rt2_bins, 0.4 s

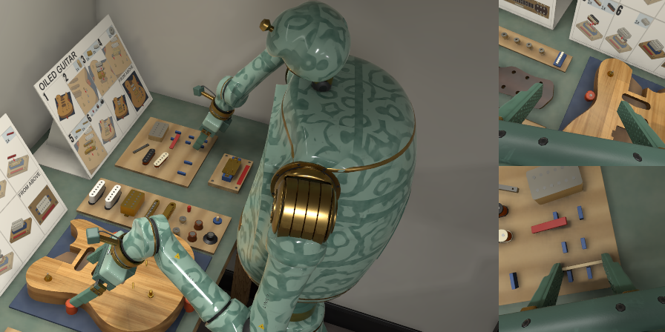R 307 -523 15, 37 -7 -93, -18 -98 0, 57. L 446 181 156, 65 0 -76, 0 -100 -1, 110. Base. Camera 125 1158 1341, 1 -77 -64, -99 -11 11

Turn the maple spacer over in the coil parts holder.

0 130 127 130 127 130 128 146 128 128 128 128 128 128 0 128 128 128
